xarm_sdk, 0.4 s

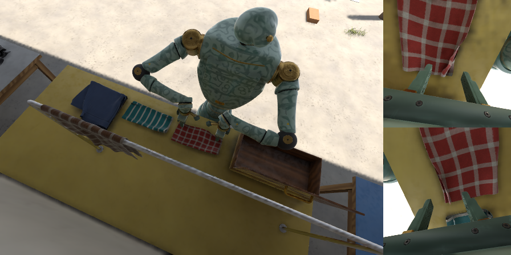R 321 -166 69, 3 1 -100, 100 2 3, 59. L 322 70 67, 3 1 -100, -100 -1 -3, 59. Base. Camera 771 2 1073, -39 -10 -92, -38 92 6
right.set_servo_cartesian([321.1, -166.4, 69.3, 178.1, -0.5, 90.9])
right.set_gripper_position(452)
left.set_servo_cartesian([322.2, 69.9, 67.4, -178.3, 0.6, -89.3])
left.set_gripper_position(454)
base.move(0.0, 0.0, 0.0)

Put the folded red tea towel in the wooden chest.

right.set_servo_cartesian([321.5, -166.0, 67.5, 178.0, -0.5, 91.0])
left.set_servo_cartesian([321.1, 69.0, 63.1, -178.0, 0.5, -89.3])
base.move(0.0, 0.2, 0.0)
